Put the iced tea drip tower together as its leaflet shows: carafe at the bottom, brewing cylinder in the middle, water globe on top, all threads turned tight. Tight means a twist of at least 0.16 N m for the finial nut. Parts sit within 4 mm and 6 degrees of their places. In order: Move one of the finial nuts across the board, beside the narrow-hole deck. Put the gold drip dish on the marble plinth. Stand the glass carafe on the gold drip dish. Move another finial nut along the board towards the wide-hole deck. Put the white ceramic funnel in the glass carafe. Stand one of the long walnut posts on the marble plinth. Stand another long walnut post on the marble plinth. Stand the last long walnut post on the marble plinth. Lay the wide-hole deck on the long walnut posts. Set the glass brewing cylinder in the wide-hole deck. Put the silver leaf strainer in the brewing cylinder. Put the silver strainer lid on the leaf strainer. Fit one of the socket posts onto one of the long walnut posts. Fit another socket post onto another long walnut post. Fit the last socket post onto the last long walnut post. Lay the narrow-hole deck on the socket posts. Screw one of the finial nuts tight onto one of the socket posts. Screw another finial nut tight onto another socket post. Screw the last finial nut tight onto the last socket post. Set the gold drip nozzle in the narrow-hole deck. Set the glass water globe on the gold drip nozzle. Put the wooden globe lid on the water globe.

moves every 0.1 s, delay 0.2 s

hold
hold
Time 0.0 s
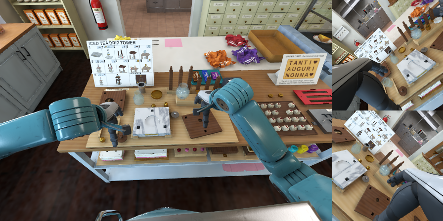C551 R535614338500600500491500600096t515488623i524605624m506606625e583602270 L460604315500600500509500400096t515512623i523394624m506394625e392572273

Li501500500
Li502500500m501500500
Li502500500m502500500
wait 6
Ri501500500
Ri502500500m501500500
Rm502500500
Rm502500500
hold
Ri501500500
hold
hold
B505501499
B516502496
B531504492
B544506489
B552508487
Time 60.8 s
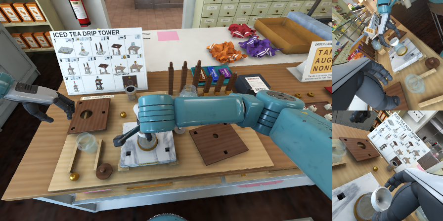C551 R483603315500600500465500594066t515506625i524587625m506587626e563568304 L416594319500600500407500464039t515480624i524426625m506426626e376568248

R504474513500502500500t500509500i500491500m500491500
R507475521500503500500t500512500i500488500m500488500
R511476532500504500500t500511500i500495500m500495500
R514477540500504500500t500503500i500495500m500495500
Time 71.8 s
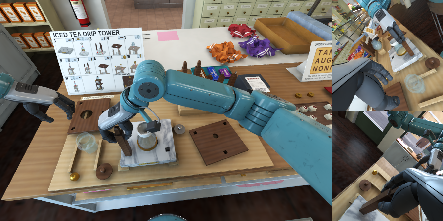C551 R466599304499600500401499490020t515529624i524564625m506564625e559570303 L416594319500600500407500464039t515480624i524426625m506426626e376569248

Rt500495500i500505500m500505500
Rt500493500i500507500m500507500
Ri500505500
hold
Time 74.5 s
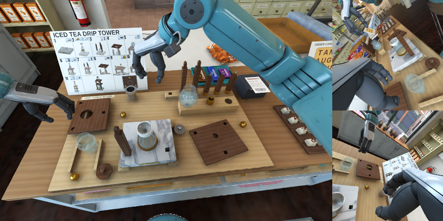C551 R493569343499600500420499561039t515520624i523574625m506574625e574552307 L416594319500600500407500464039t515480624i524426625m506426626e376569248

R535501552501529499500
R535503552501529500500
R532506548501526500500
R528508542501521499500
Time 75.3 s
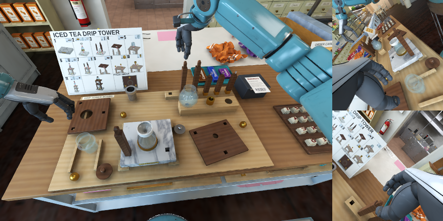C551 R519574381499600499480501598039t515520624i523574625m506574625e574548308 L416594319500600500407500464039t515480624i524426625m506426626e376569248

R503530506501505499500
R501535502
R501532500e504513497
R500523500
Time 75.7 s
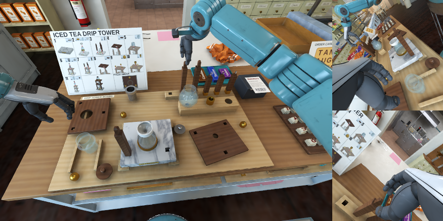C551 R521588385500600500488500599039t515520624i523574625m506574625e572553307 L416594319500600500407500464039t515480624i524426625m506426626e376568248

R499511500
hold
hold
hold
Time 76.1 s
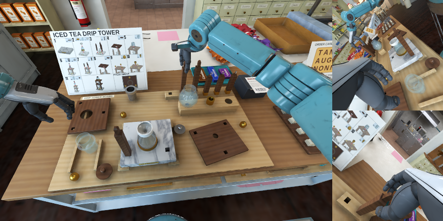C551 R521593385500600500488500599039t515520624i523574625m506574625e573555307 L416594319500600500407500464039t515480624i524426625m506426626e376569248

R500504499
R500509499
R500512500
R500513501
R500512500
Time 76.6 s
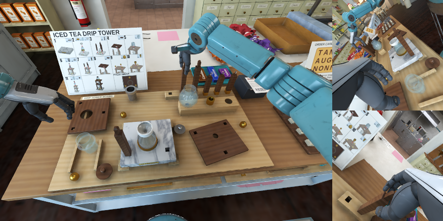C551 R521596384500600500488500599039t515520624i523574625m506574625e573557306 L416594319500600500407500464039t515480624i524426625m506426626e376569248

R500510500t500503500i500498500m500497500
R500506500t500508500i500492500m500491500
R500503500t500512500i500488500m500488500
Rt500511500i500488500m500488500
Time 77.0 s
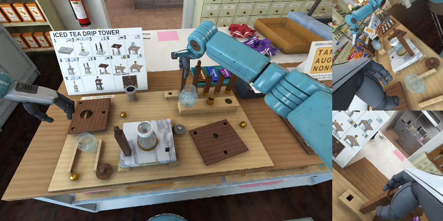C551 R521600384500600500488500599028t515525624i524569625m506568626e573559306 L416594319500600500407500464039t515480624i524426625m506426626e376569248

Rt500506500i500495500m500494500
Rt500503499m500498499
Rt501514495i499495497m499494496
Rt503523491i498490496m499490494
Rt503525491i498488496m499488495
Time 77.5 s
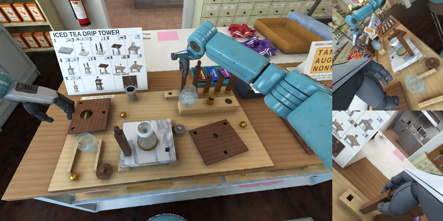C551 R521600385500600500488500599019t515529625i524563626m507563626e573559306 L416594319500600500407500464039t515480624i524426625m506426626e376569248

R500498500i498487496m500488495
R500494500
R500488500
R500485500
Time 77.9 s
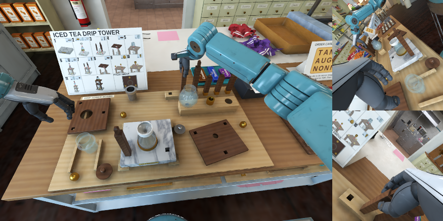C551 R521600384500600500488500599016t515531624i523562625m507562625e573559306 L416594319500600500407500464039t515480624i524426625m506426626e376569248

R499483499
R496483494
R490481488
R482482477
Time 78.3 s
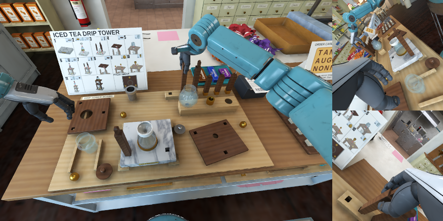C551 R521593384500600500488500599016t515531624i523562625m507562625e573556307 L416594319500600500407500464039t515480624i524426625m506426626e376569248

R474484467
R467487459
R463488454e490498502
R461490451
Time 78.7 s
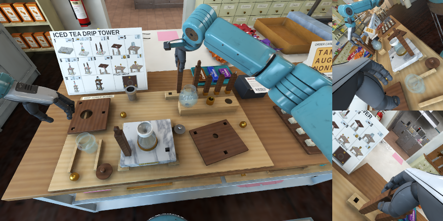C551 R512586373500600501488499599016t515531624i523562625m507562625e573556307 L416594319500600500407500464039t515480624i524426625m506426626e376569248

R462491451499501500500
R463494454e477499502
R466497457e479491503
R470502462e481489503
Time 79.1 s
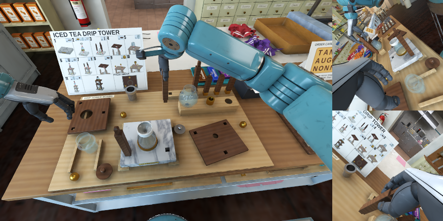C551 R496582353500600501489499599016t515531624i523562625m507562625e565555308 L416594319500600500407500464039t515480624i524426625m506426626e376568248

R475507468e483490502
R481513476e486497500
R487517483
R493519490
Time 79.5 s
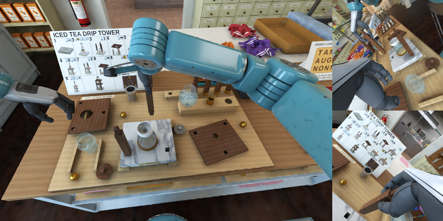C551 R484584337500600500489500599016t515531624i523562625m507562625e558552308 L416594319500600500407500464039t515480624i524426625m506426626e376568248

R497517496
R499510500
hold
R500500500
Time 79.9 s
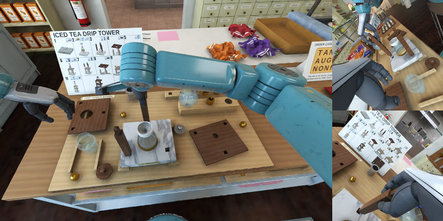C551 R481591334500600500489500599016t515531624i523562625m507562625e556556308 L416595319500600500407500464039t515480624i524426625m506426626e376569248

hold
hold
R500502500
R500503501
R500505501
